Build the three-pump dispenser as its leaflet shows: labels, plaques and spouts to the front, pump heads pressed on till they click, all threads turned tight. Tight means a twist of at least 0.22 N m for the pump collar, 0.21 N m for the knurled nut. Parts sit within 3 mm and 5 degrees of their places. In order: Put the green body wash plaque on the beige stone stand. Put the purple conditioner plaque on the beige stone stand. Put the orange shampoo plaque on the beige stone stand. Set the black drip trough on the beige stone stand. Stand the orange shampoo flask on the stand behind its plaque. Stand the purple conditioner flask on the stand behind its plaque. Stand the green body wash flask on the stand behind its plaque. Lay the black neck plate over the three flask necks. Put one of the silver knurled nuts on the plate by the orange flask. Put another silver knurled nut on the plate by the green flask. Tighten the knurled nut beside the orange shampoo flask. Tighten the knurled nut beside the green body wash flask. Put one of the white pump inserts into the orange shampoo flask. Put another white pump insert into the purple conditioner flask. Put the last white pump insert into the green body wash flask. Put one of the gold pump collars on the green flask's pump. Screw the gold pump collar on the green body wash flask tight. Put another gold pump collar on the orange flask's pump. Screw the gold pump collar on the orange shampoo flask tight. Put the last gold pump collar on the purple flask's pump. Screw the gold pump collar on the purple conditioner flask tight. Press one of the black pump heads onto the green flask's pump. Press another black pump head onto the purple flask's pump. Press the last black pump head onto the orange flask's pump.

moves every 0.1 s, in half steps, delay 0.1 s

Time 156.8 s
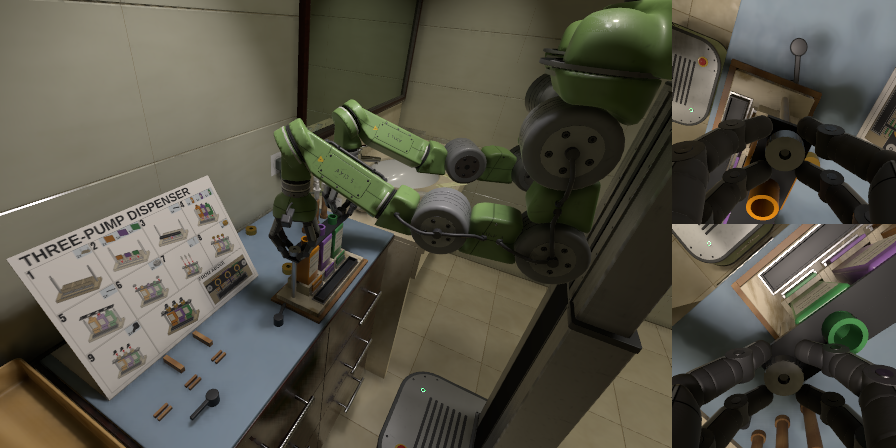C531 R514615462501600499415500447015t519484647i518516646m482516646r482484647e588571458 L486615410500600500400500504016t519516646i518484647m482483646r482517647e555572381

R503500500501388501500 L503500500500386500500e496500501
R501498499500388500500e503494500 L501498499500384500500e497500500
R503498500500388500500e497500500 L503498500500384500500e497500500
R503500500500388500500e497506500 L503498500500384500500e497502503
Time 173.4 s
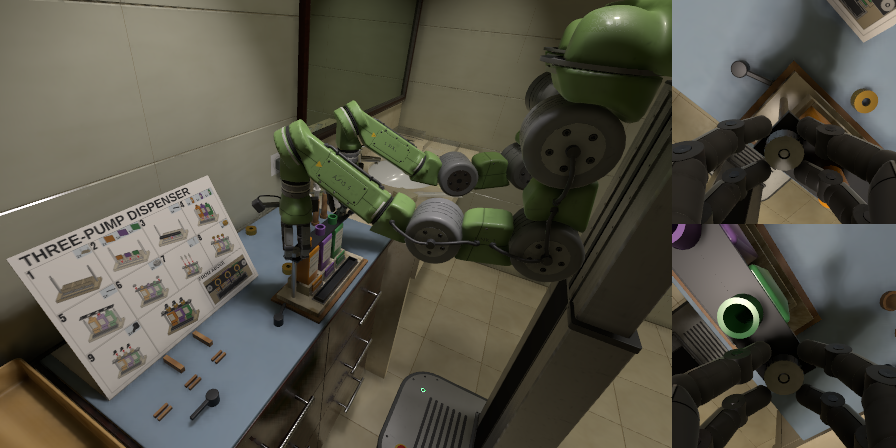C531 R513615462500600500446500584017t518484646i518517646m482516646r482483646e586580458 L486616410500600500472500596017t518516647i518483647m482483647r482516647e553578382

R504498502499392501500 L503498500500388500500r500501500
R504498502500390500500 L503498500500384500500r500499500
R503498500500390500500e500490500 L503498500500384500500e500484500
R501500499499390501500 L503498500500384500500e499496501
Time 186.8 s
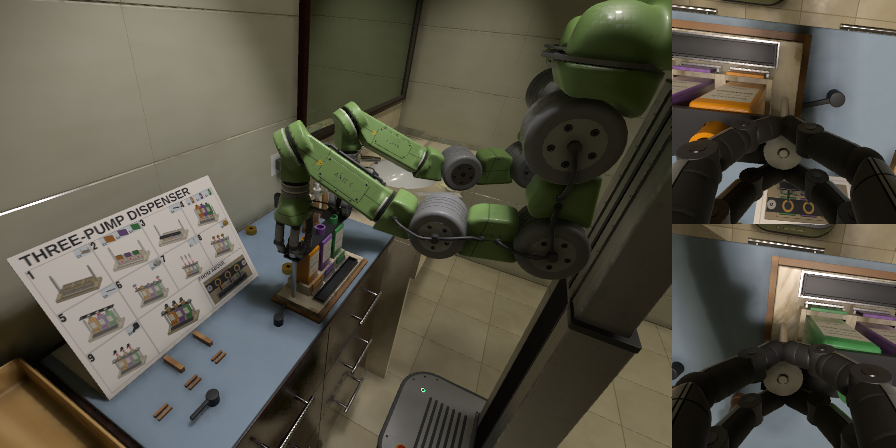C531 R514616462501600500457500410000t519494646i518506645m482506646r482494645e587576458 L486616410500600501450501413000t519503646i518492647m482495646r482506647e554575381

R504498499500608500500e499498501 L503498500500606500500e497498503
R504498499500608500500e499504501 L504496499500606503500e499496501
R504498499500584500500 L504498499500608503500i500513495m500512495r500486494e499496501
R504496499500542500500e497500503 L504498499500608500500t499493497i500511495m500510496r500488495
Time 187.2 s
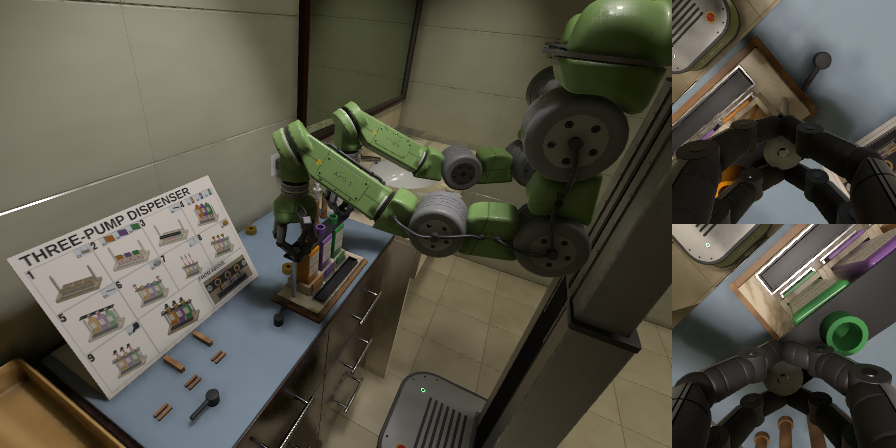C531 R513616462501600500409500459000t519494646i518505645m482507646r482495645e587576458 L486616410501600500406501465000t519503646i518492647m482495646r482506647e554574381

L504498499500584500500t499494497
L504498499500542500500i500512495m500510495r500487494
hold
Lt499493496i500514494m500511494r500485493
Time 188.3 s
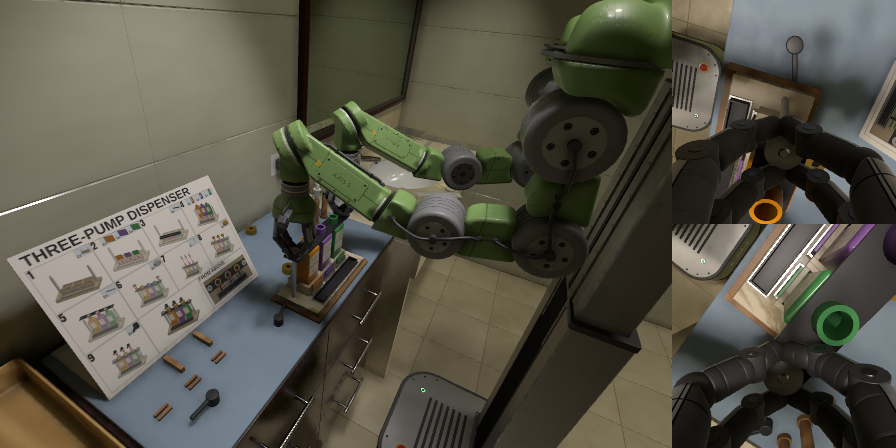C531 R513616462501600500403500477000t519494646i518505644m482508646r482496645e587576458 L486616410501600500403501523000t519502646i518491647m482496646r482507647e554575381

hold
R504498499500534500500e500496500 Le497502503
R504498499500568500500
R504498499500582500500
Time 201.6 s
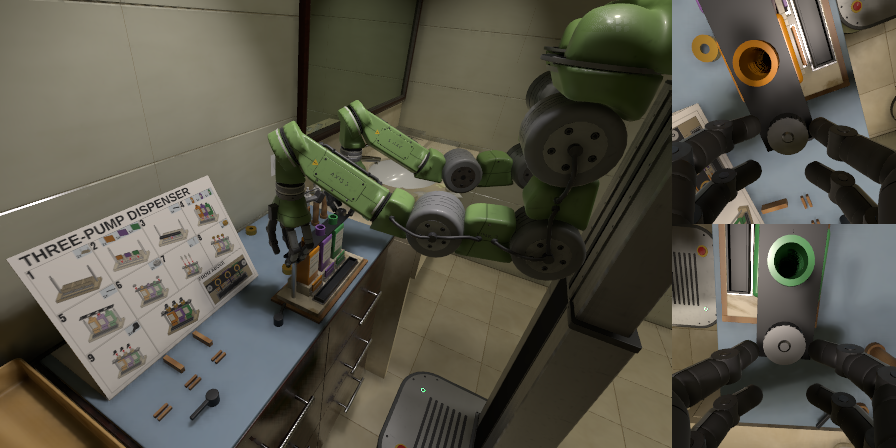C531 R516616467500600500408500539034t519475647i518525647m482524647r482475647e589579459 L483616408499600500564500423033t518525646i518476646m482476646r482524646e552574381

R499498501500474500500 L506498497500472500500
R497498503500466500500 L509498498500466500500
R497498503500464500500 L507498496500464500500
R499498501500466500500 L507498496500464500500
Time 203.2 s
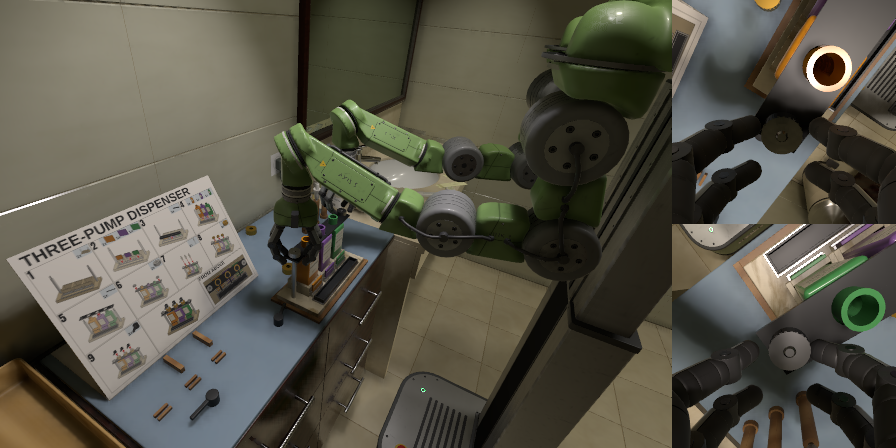C531 R512616467500600500415500447034t519475647i518525646m482524647r482475647e587570459 L486616406500600500600500508033t518525647i518476646m482476646r482524646e556572379

hold
R503500500i500498500
hold
hold
R500498497500498500500 L502498496
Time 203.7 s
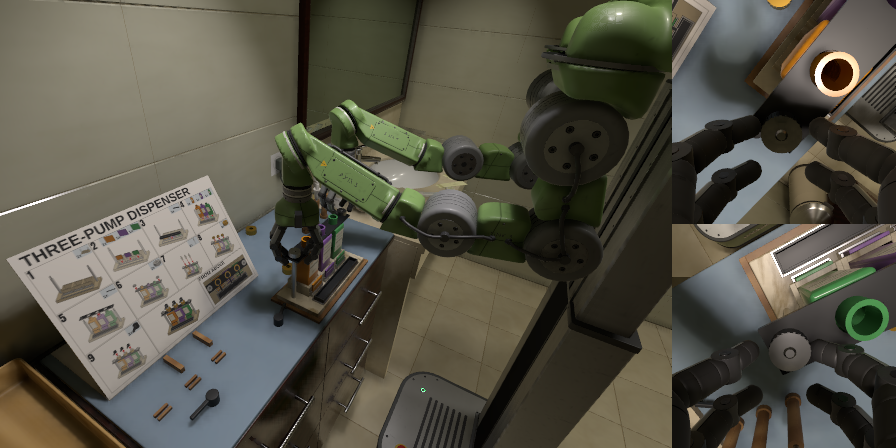C531 R512616466500600500420500440034t519475647i518525647m482524647r482475647e587570459 L487616406500600500599500517033t518525647i518476646m482476646r482524646e557572379

R497498494 L500496494499500501500
L502496496
R501498499500500503500
Ri500501500
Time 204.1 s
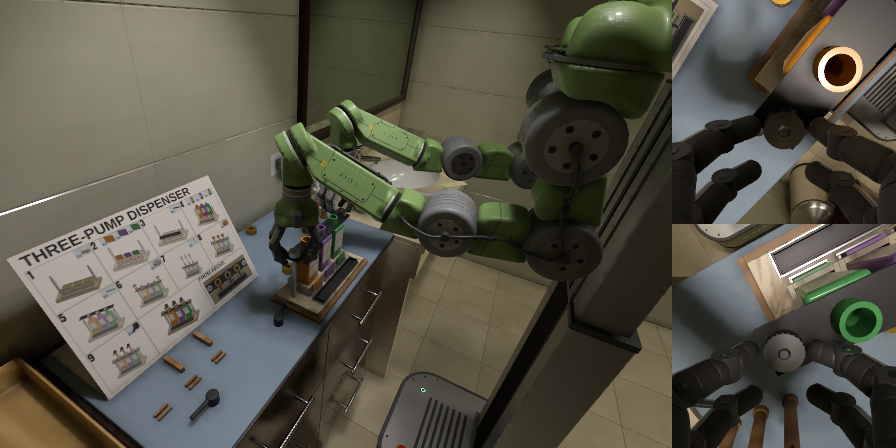C531 R511616466500600500421500439032t519475647i518524647m482524647r482475647e586570459 L487616405500600499599500517033t518525647i518476646m482476646r482524646e557572379

hold
Rt500503500i500497500m500496500r500504500 Lt500497500i500502500m500502500r500498500
Rt500505500i500495500m500494500r500506500 Lt500495500i500504500m500505500r500496500
Ri500495500 Lt500495500i500504500r500496500
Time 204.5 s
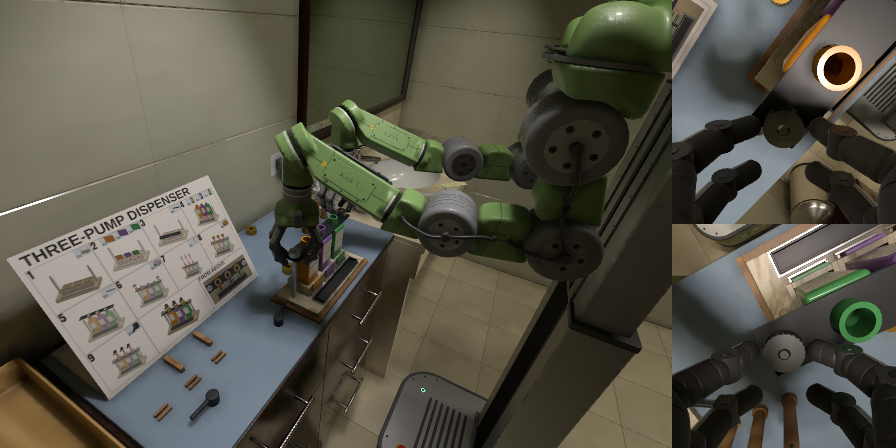C531 R511616466499600500421499439033t519475647i518524647m482524647r482475647e587570459 L487616405500600499599500517033t518525647i518476646m482476646r482524646e557572379

Rt500505500i500495500m500494500r500506500 Lt500495500i500504500m500505500r500496500
Rt500505500i500499500m500494500r500506500 Lt500495500i500505500m500505500r500496500
Rt499500500m500494500r500506500 Lt500499500i500499500m500505500r500496500
Rm500494500r500506500 Lt500500499i500499500m500505500r500496500
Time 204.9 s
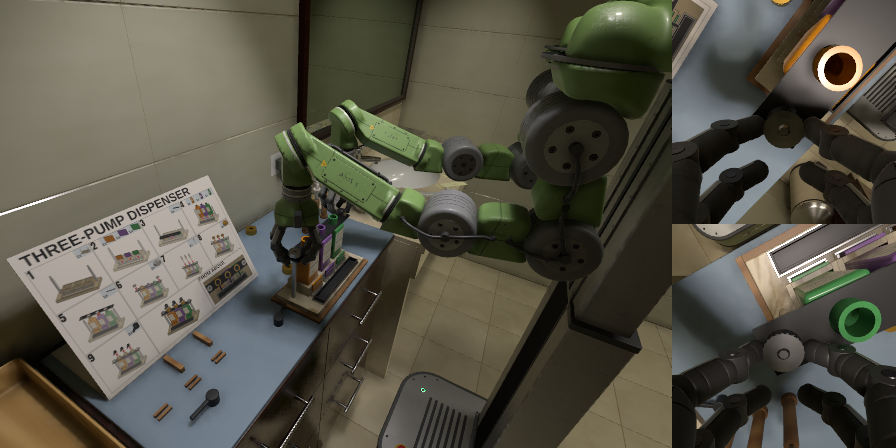C531 R511616466499600500421499439024t519481647i518520647m482517647r482483647e587570459 L487616405500600499599500517024t518519647i518479647m482482646r482519646e557572379

Ri500500499m500494499r500506499 Lm500505500r500496500
Rm500494500r500506500 Lm500505500r500496500
Rm500494500r500506500 Lm500505500r500496500
Rm500495500r500505500 Lm500505500r500496500
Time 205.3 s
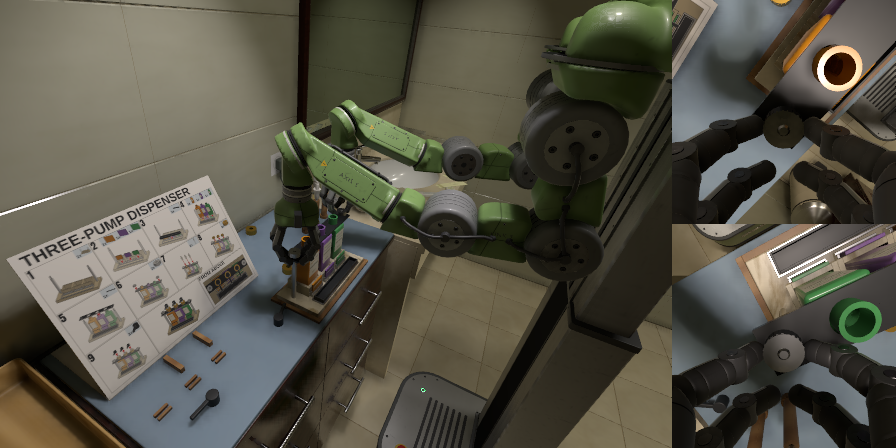C531 R511616466499600500421499439025t518480647i518521647m482510647r482490647e587570459 L487616405500600499599500517026t518520647i518478647m482487647r482515646e557572379

Rt500509497i500488497m500489495r500511495 Lm500505500r500496500
Rt501526488i500465483m500468478r500533478 Lm500505500r500496500
Rt501539476i500449464m500454457r500547457 Lm500504500r500496500
Rt500541472i500447457m500452451r500549450 Lr500495500
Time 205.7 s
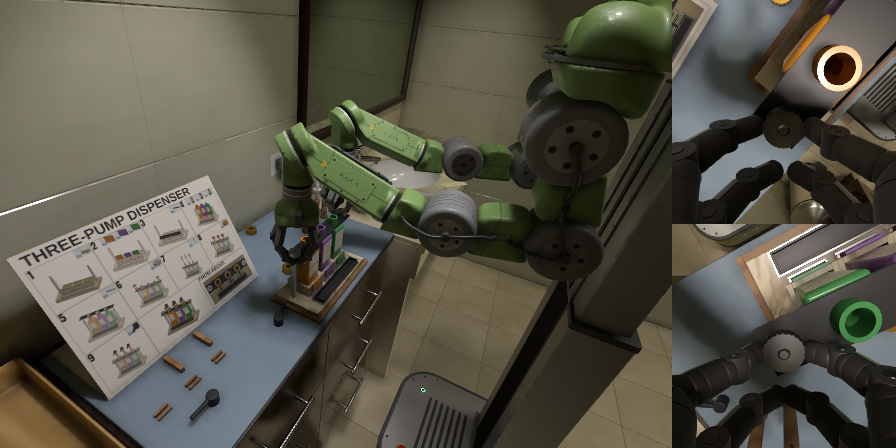C531 R511616466499600500421499439021t518482646i518519646m482505646r482495646e587570459 L487616405500600499599500517026t518520646i518478647m482493647r482510646e557572379

Rm500452452r500548451 Lr500495500
Rr500548452 Lt500492498i500513496m500512494r500489495
Rt501539473m500453453 Lt500475489i500536482m500534477r500468478
Lt500463477i500551463m500548455r500454457
L501498499t500460472i500553457m500550448r500452451
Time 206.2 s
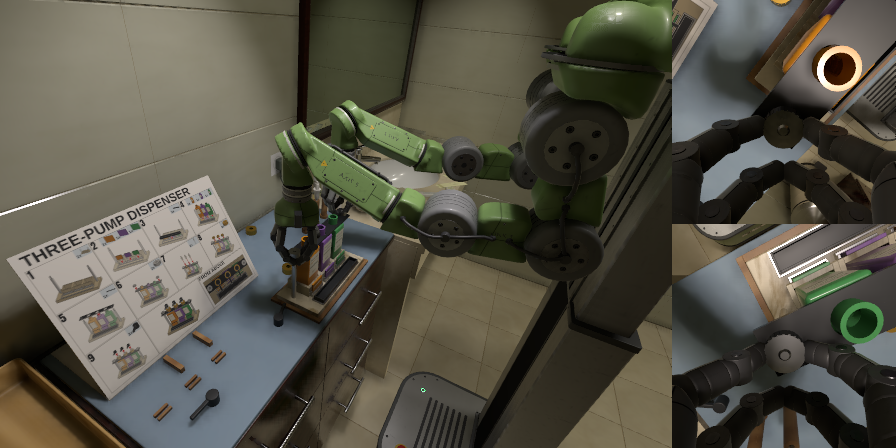C531 R511616466499600500421499439019t518484645i518518646m482504645r482496645e587570459 L487616405500600499599500517021t518518646i518481646m482496646r482506646e557572379

R503496500500504500500 L501498499501502501500i500553457r500452452
R504496502500516500500 L499496499501516501500m500550449r500452453
R506498500500530500500 L496496498500530500500t500461474
R507498502499538499500 L494496500500536500500
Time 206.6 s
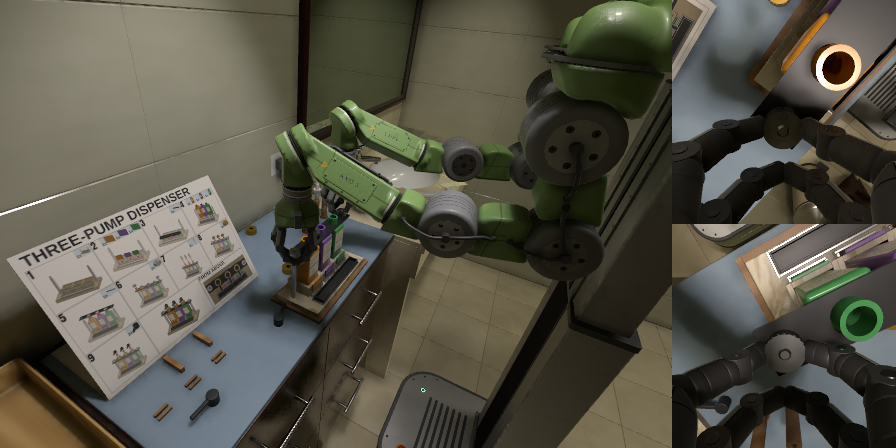C531 R511616466499600500418499443019t518484645i518519646m482504645r482496645e587571459 L487616405499600500599501512019t518516645i518481646m482496646r482505645e557573379

R507496502499536499500e500498503 L494496500500536500500
R504496502500524500500 L497496500500524500500
hold
hold
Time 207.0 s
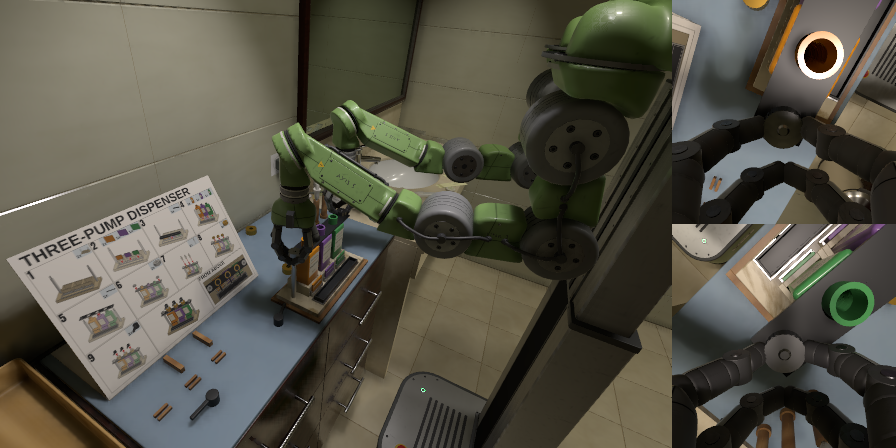C531 R512616466499600500407499462019t518484645i518518646m482504645r482496645e588571459 L485616405500600499599500490019t519516645i518481646m482496646r482505645e555573379

hold
hold
R503496500500514500500 L500496500501512501500
R506496500500526500500e497500500 L499496501501522501500e491510502
R506496500500530500500 L499496501500524500500
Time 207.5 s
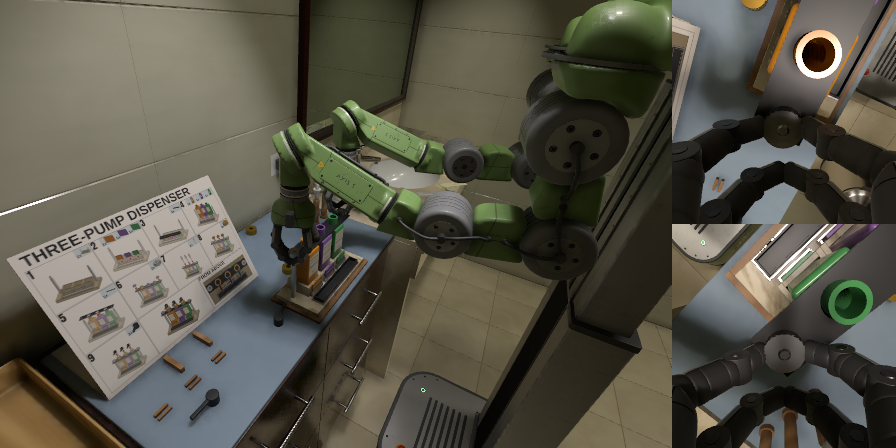C531 R512616466499600500406499466019t518484645i518519646m482504645r482496645e588571459 L485616405499600499599501486019t519516645i518481646m482496646r482505645e555574379

R506496500500530500500 L499496501500522500500
R506498500500530500500 L500496500500516500500
R506496500500528500500
R504496502500520500500
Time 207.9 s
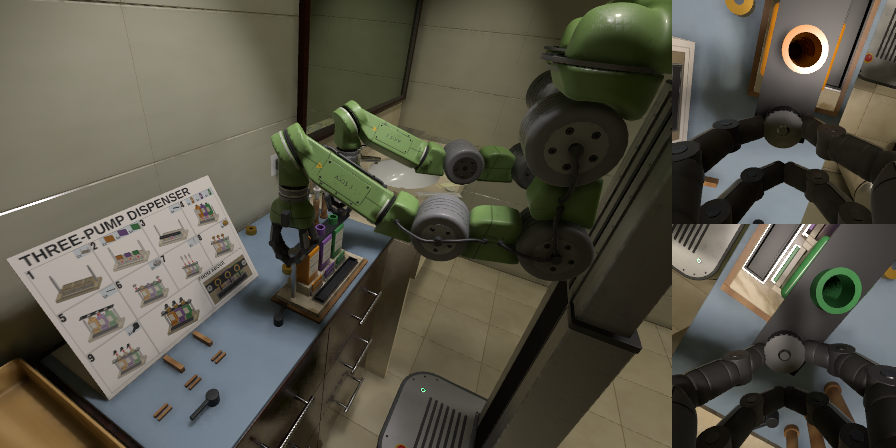C531 R513616467499600500401499485019t517483645i518519646m482504645r482496645e588572459 L485616405499600499596500473019t520516645i518481646m482496646r482505645e555575380

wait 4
Li501553457
Li501553457
L501494501i502553457
Li502553457
Li502553457
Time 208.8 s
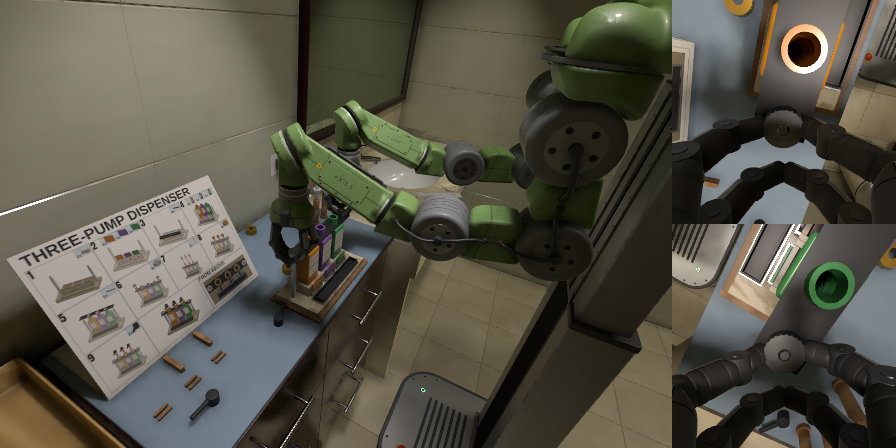C531 R513616467499600501400500493019t517484645i518519646m482504645r482496645e588573459 L485616405499600499596500472019t520516645i518481646m482496646r482505645e554575380

Li502553457
R503498500499508501500 L501494501501506499500i502553457
R503498500499518501500 L500494500501516499500i502553457
R506496500500524500500t502539474i499447456 L499496501501524501500i502553457e496494501
R506496500500526500500 L499494501501526501500i502553457
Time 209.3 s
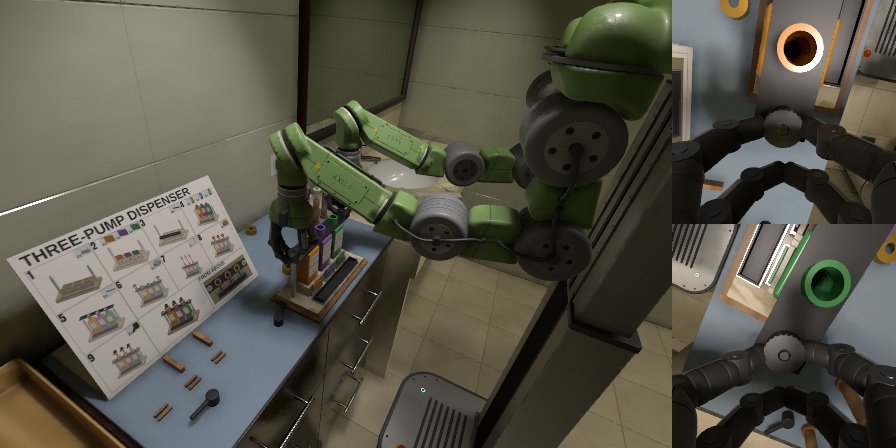C531 R514616467499600500400499498019t517483645i518518646m482504645r482496645e589574459 L484616405500600499595500468019t520516645i518481646m482496646r482505645e554575380

R503498500500522500500 L500494503500520500500t498461473i502553457
Li502553457
R501496501500506500500 Li503553457
Li503553457
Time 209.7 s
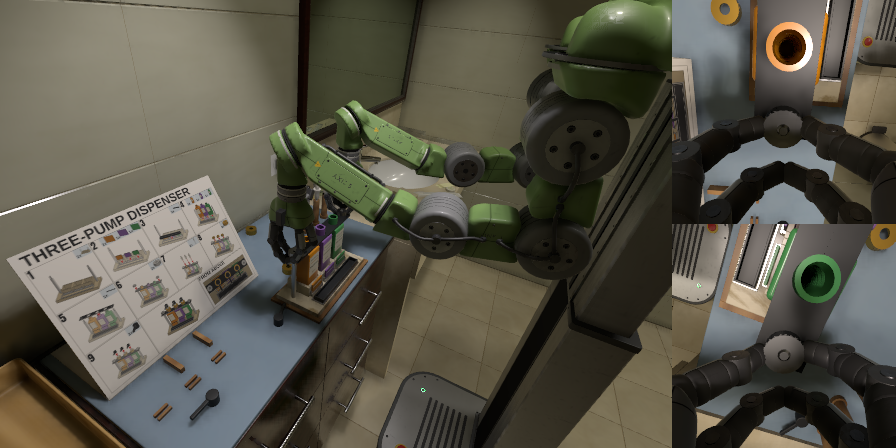C531 R514616466499600500400499510019t517483645i518518645m482504645r482496645e589574459 L484616406499600499590500457019t519516645i518481646m482496646r482505645e554574380

Ri499447457 Li503553457
Rt501522490i499468484m500471481r500530481 Lt499478490i502533484m500531480r500470481
Rt500501500i500499500m500499500r500501500 Lt500501500i500501500m500501500r500499500
Rt500499500i500501500m500501500r500499500 Li500499500m500499500r500501500
Rt500499500 Lt500501499
Rt500500499i500501500m500501499r500499499 L504498499t500500499i500499499m500499499r500501499
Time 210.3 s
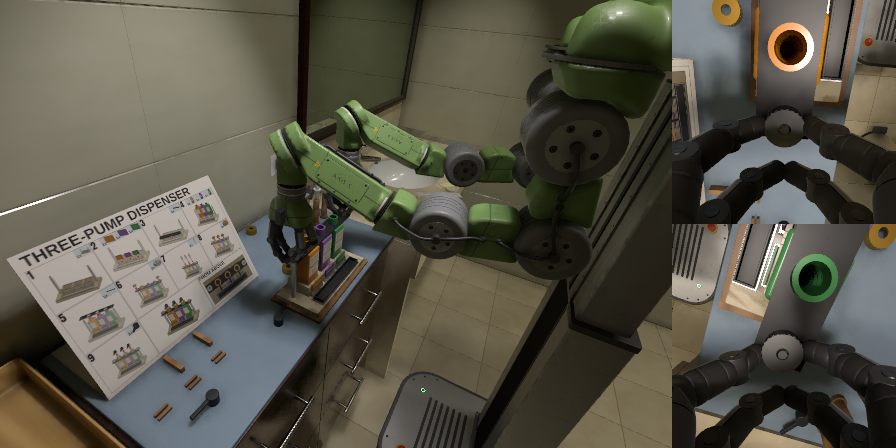C531 R514616467499600500401499510022t517481646i518519646m482506646r482494646e589574459 L484616406499600499590500457023t520519646i518480647m482495647r482507646e554574380

Rt500499499i500502500m500501499r500499499 Lt500501499i500498499m500499499r500501499
Rt501493499i500508500m500512500r500489500 L503500497500502500500t499507500i500492500m500489500r500512500
Rt502491500m500516501r500484501 Lt499509501i500492501m500483501r500515501
Rt502494500i500504500 Lt499506501i500495501r500514501
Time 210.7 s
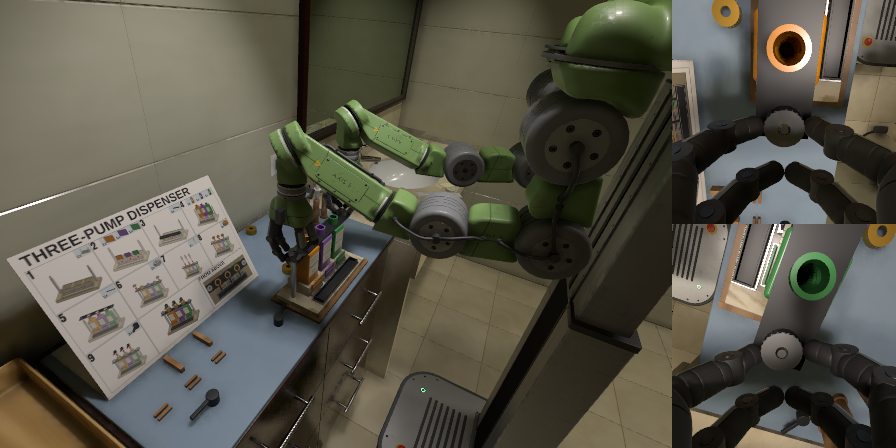C531 R514616467499600500401499511029t517477646i518523646m482509645r482490645e589574459 L484615406499600499590500455030t519522645i518477646m482491646r482510645e554574380

Rt501500501i500500501m500509501r500491501 Lt500501501i500500501m500490500
R503490500t500503500i500497500 L503486500500498500500t500497501i500503500
R503476500t500504500 L501460499500496500500t500496500i500504500
R503464500i500498500 L497460479500490500500
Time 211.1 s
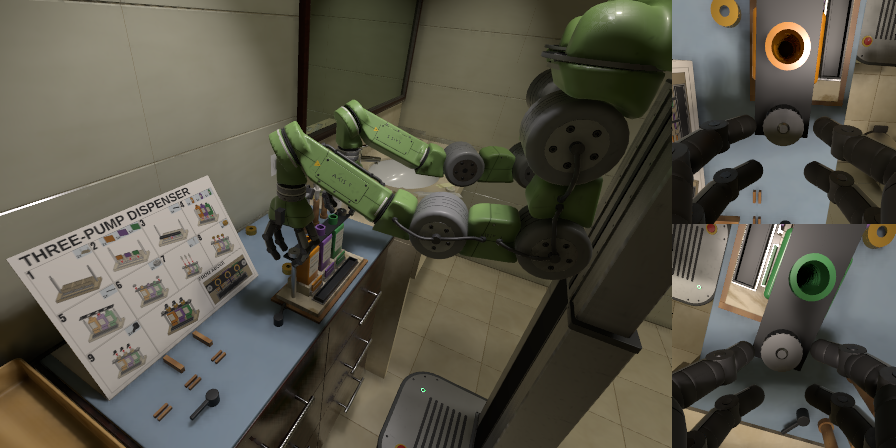C531 R514616467499600500401499512038t518472646i518527647m482523646r482477647e589573459 L484615406499600499590500455039t519528646i518472647m482477647r482523646e554574380

R503460500t500501501 L487486447500480500500
R503468497 L482518427500474500500
R501484499 L478540423500472500500
L479552424500472500500
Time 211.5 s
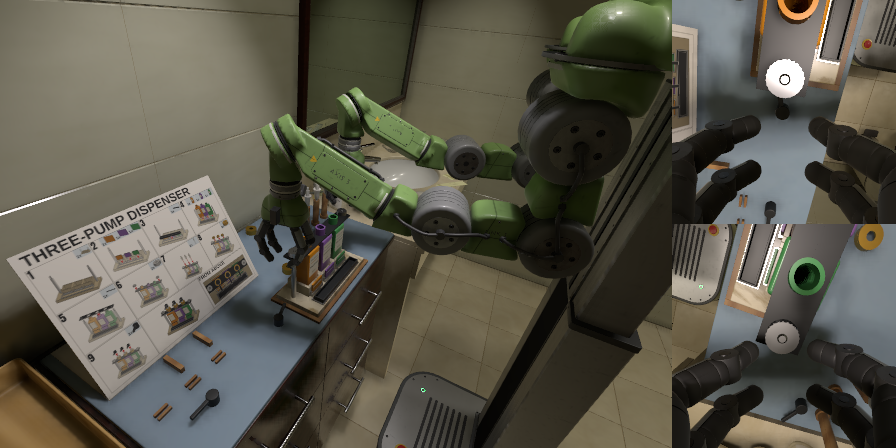C531 R514609467499600500401499512033t518475647i518524647m482524646r482476647e588569459 L482610398500600500594500465033t519525646i518476647m482475646r482524646e553571377

L479552427500472500500
L483548434499474501500
L487540444500478503500
Re497498500 L492528461500484503500e493526490
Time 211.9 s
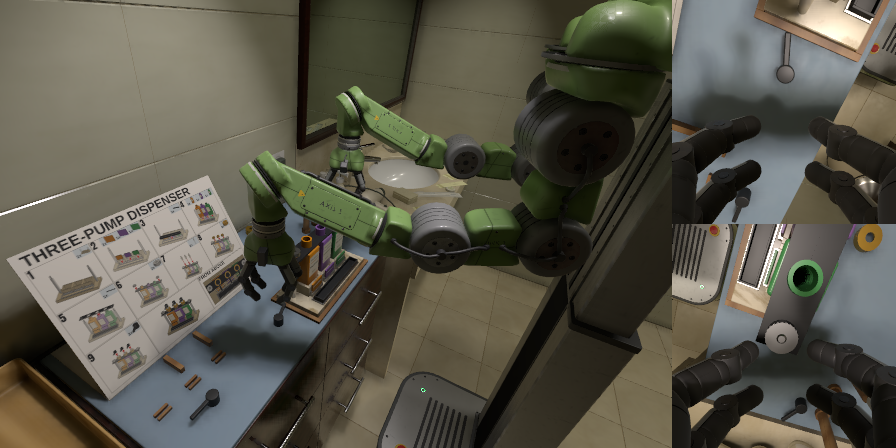C531 R514608466499600500401499512033t518475647i518524647m482524646r482476647e588569459 L476623380501600500599499488033t519524646i518476647m482475646r482524646e551576372

hold
L501500499
hold
hold
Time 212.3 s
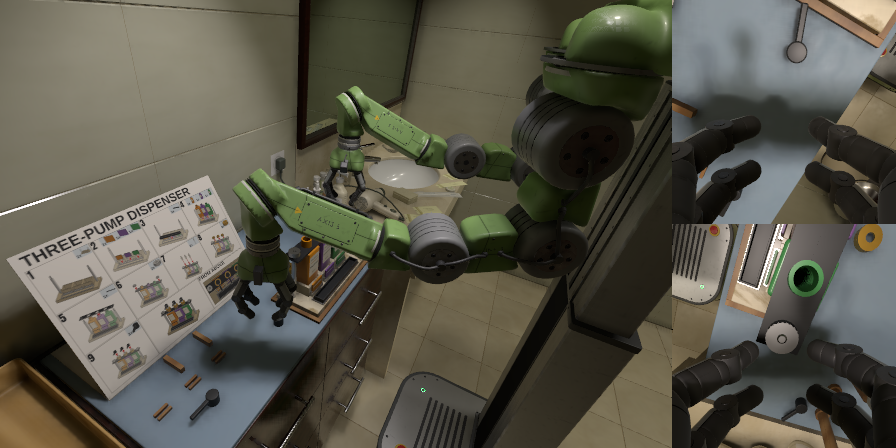C531 R514608466499600500401499512033t518475647i518524647m482524646r482476647e588568459 L475627375500600500600500495033t519524646i518476647m482475646r482524646e551580370

hold
hold
L503500500
hold
hold
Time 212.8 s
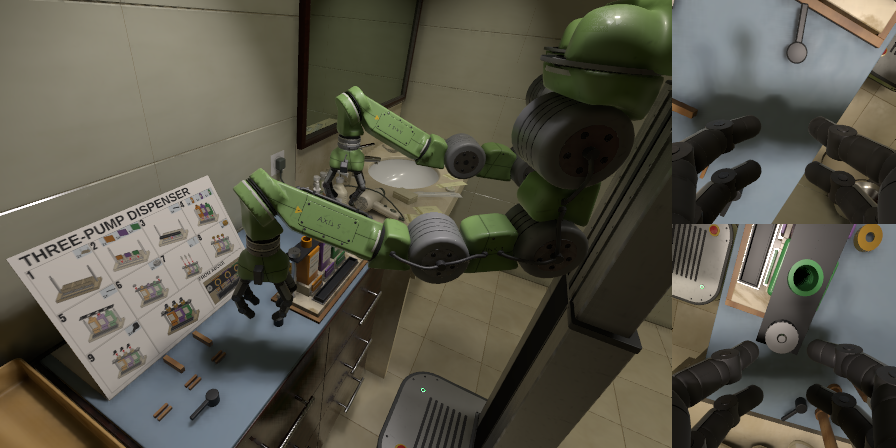C531 R514608466499600500401499512033t518475647i518524647m482524646r482476647e588568459 L475627375500600500600500495033t519524646i518476647m482475646r482524646e551580370

hold
R488494522500506500500t500505500i500496500m500496500r500504500
R470488544500510500500t500512496i500484495m500485496r500516495
R455486560500514500500t500503500i500498500m500499500r500502500e452470527
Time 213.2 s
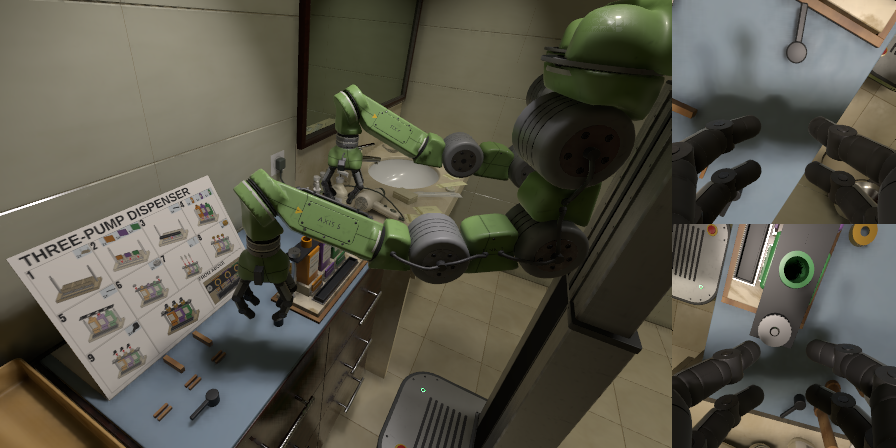C531 R512607469500600500401500514028t518478647i518522646m482522646r482478647e586568460 L475627375499600500600501495033t519524646i518476647m482475646r482524646e551580370

R447484570499518501500t500506498i500493498m500493498r500507498e445468534 Le499496501
R445482577499518501500t500497501i500505502m500504502r500495502
R445484577501518501500t500498501
R445488577501518501500
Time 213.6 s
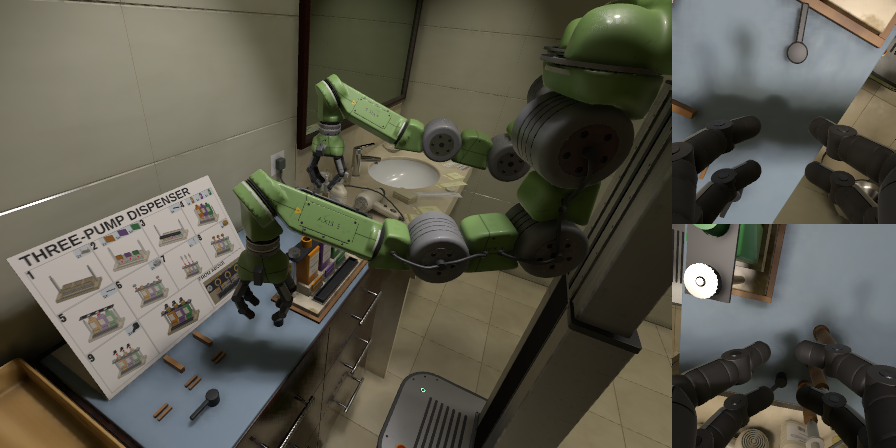C531 R500604484500600500404501526018t518483645i518517645m482517646r482483646e575561467 L475627375500600500600500495033t519524646i518476647m482475646r482524646e551580370

R449498571500518503500
R464518552501514504500
R482536530501510504500
R495528513501506501500
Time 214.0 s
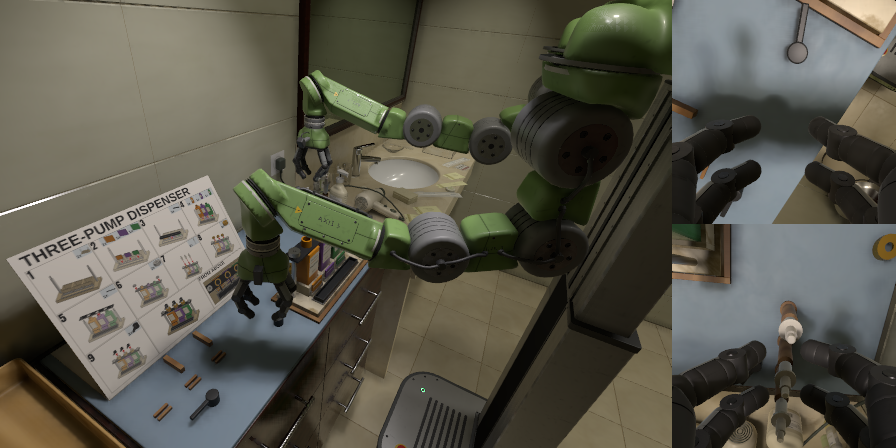C531 R490605497500600500407500537023t518480647i518520646m482520647r482481646e563555475 L475627375499600500600501495033t519524646i518476647m482475646r482524646e551580370

hold
hold
R504500499
R503502500
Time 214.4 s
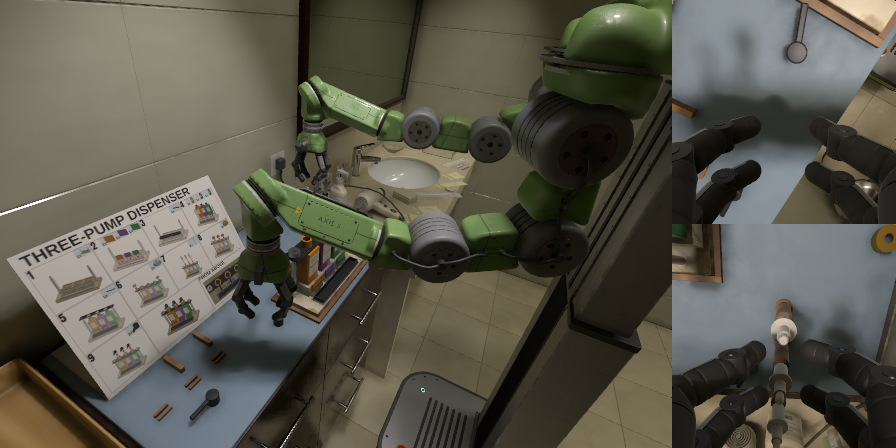C531 R489609498500600500408500539023t518480647i518520646m482520647r482480646e563557476 L475627375499600500600501495033t519524646i518476647m482475646r482524646e551580370

R503520500
R504538502
R504546502
R504538502
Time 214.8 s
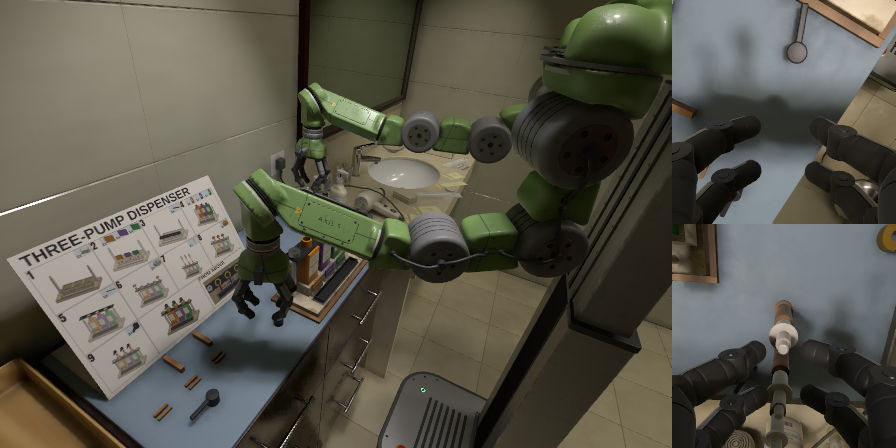C531 R489613498500600500408500539023t518480647i518520646m482520647r482480646e563559476 L475627375500600500600500495033t519524646i518476647m482475646r482524646e551580370

R504522499
R504506499
hold
hold
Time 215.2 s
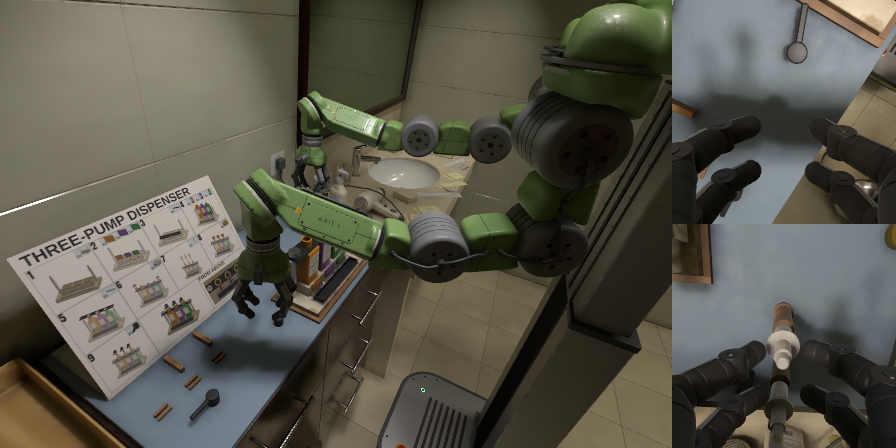C531 R489619498500600500408500539023t518480647i518520646m482520647r482480646e563562476 L475627375499600500600501495033t519524646i518476647m482475646r482524646e551579370

Rt500503500i500498500m500497500r500503500
Rt500505500i500496500m500495500r500505500
Rt500505500
Rt500505500i500496500m500495500r500505500
Rt500505500i500496500m500495500r500505500
